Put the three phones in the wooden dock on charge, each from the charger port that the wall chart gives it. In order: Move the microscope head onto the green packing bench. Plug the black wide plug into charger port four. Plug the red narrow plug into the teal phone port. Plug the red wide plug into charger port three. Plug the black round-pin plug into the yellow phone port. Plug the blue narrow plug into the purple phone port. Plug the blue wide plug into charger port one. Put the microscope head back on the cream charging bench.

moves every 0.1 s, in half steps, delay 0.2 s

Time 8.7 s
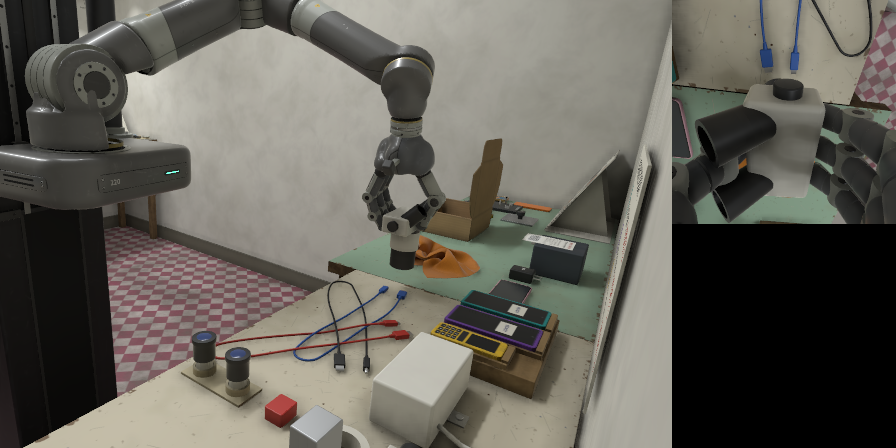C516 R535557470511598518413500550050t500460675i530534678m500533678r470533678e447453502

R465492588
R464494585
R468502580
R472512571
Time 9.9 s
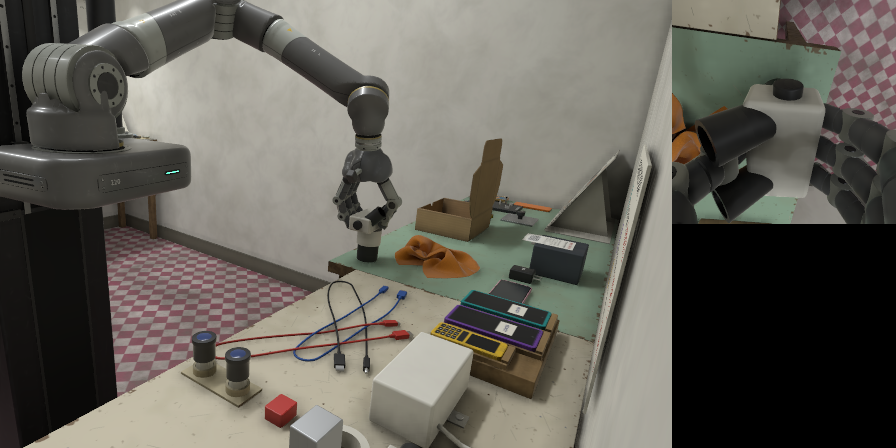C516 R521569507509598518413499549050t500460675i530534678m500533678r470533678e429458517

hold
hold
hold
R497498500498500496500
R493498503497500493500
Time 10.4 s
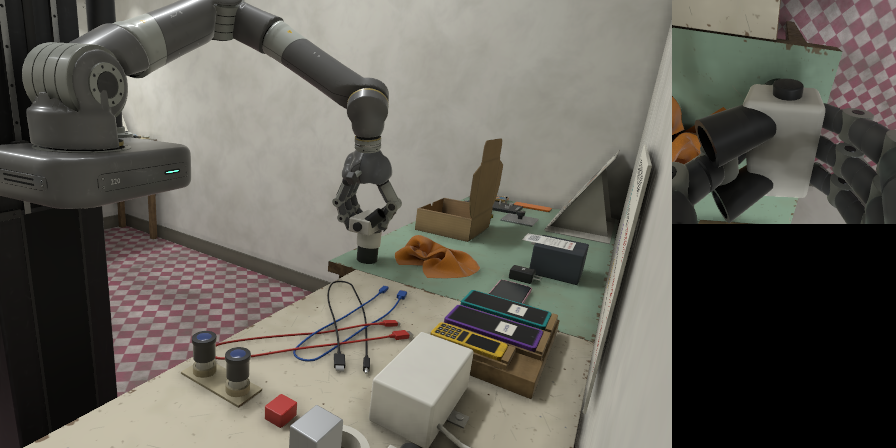C516 R521570507510598518413500549050t500460675i530534678m500533678r470533678e429459517

hold
hold
R498500499498500499500
hold
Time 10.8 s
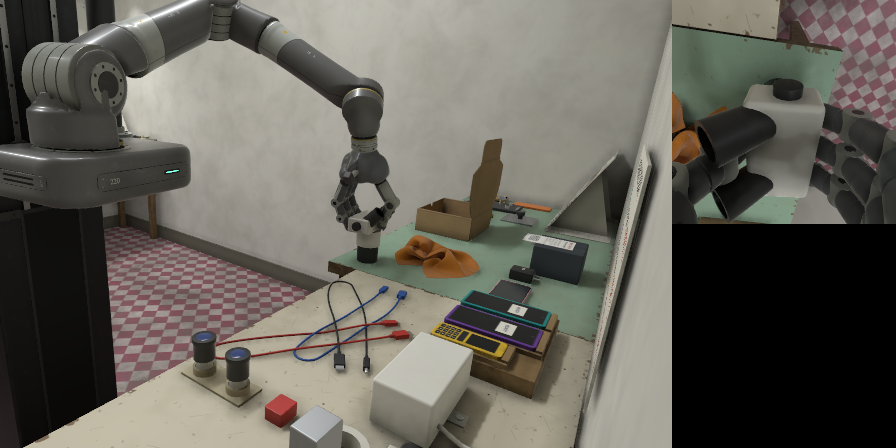C516 R521570507512598517413503549050t500460675i530534678m500533678r470533678e426459519

hold
R501504498t500520495i500488497m500488497r500489498
R501502498t500507499i500496499m500496499r500496499
R501500498t500499500i500501500m500501500r500501500
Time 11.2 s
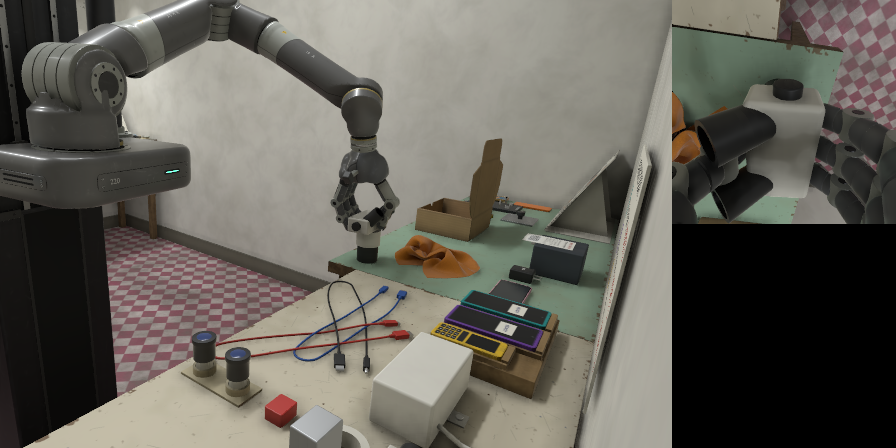C516 R521570507513598516413503549050t500460675i530534678m500533678r470533677e426459519

R504500498t500498500i500502500m500502500r500502500
R502498497t500498500i500503500m500503500r500504500
R502496497t500497500i500504500m500504500r500504500
Rt500487500i500515500m500516500r500515500
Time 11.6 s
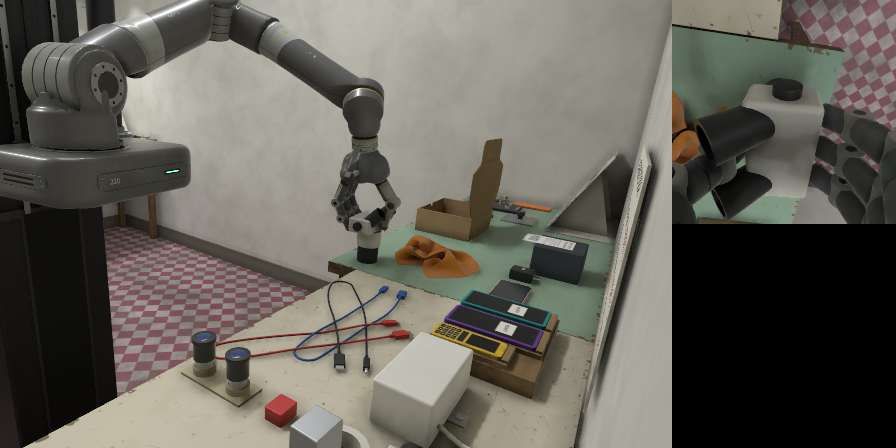C516 R521570507512598516413503549054t500457675i530535678m500535678r470534678e427459519

R502498497t500476500i500522500m500522500r500522500
R504498498t500478500i500521500m500521500r500521500
R503496500502500501500t500489500i500512500
R501484498502500504500t500498500r500506500
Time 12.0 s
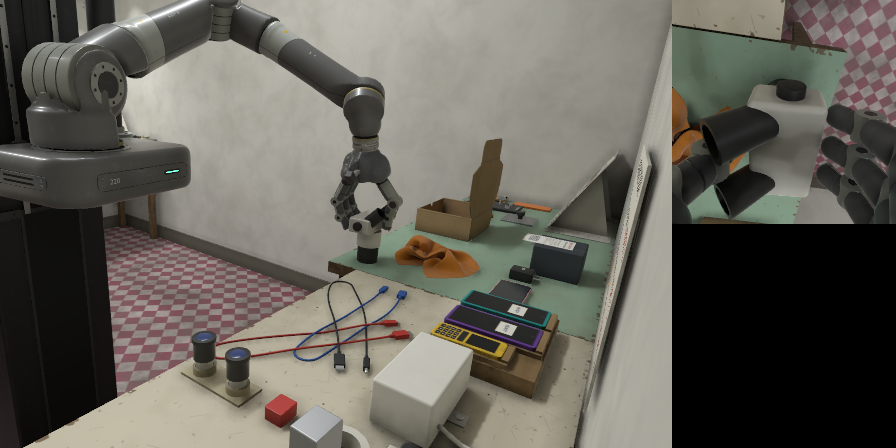C516 R522570507513598516413503549078t500447676i530548678m500548678r470547678e427459518

R502470497504500505500
R505452496
R502436497
R500424493
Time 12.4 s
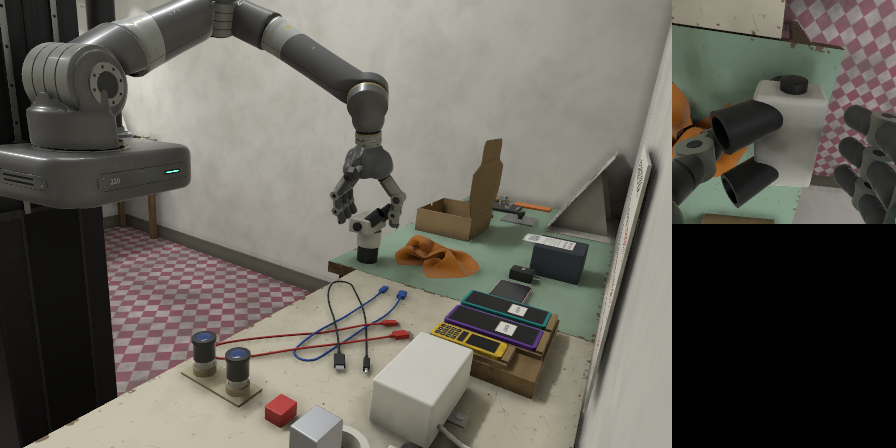C516 R522566506511598518413501549101t500436676i530560678m500560678r470560678e428457516

R498422486
R497432483
R496442482e486474485
R496452485e488482489
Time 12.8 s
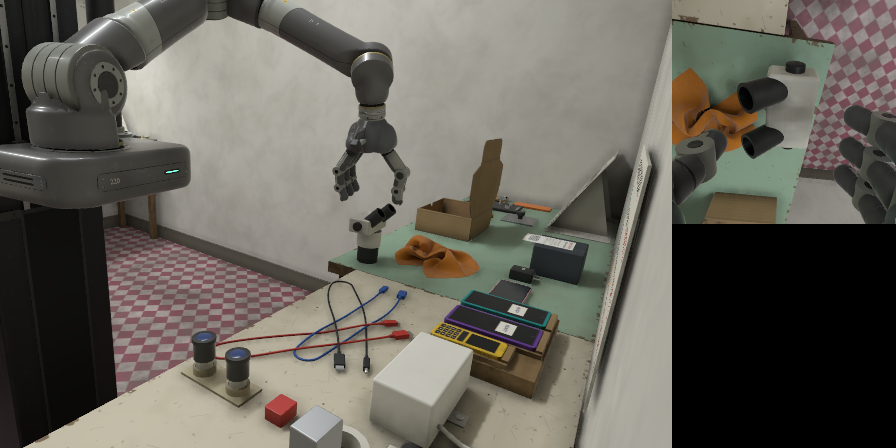C516 R522550505511598518413501549100t500437676i530560678m500561678r470560678e425448512

R495464489
R497482493
hold
hold
